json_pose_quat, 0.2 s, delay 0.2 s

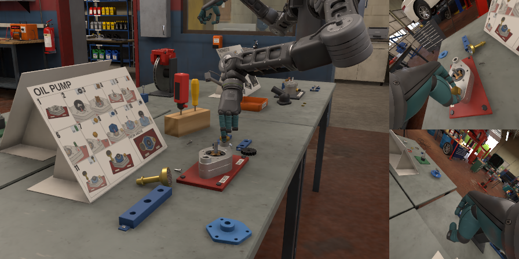R 441 -417 388, 1 0 -100, 100 2 1, 13, tips 17 27 107, 17 67 108, 6 43 74, -10 41 66. L 368 427 85, 1 1 -100, -8 -100 -1, 10, tips 15 -30 124, 15 -67 125, 7 -43 73, -10 -41 65. Base. Camera 397 1468 417, 6 -96 -29, -100 -6 1
{"right": {"position": [0.441, -0.417, 0.388], "rotation": [0.004, 0.701, 0.713, 0.000], "gripper": 0.013, "thumb": [0.017, 0.027, 0.107], "index": [0.017, 0.067, 0.108], "middle": [0.006, 0.043, 0.074], "ring": [-0.010, 0.041, 0.066]}, "left": {"position": [0.368, 0.427, 0.085], "rotation": [0.003, -0.999, 0.039, -0.004], "gripper": 0.010, "thumb": [0.015, -0.030, 0.124], "index": [0.015, -0.067, 0.125], "middle": [0.007, -0.043, 0.073], "ring": [-0.010, -0.041, 0.065]}, "base": [0.000, 0.000, 0.000]}

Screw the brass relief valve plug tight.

{"left": {"position": [0.368, 0.428, 0.084], "rotation": [0.002, -0.950, 0.314, -0.004], "gripper": 0.000, "thumb": [0.016, -0.044, 0.120], "index": [0.017, -0.054, 0.121], "middle": [0.007, -0.043, 0.069], "ring": [-0.010, -0.041, 0.060]}}
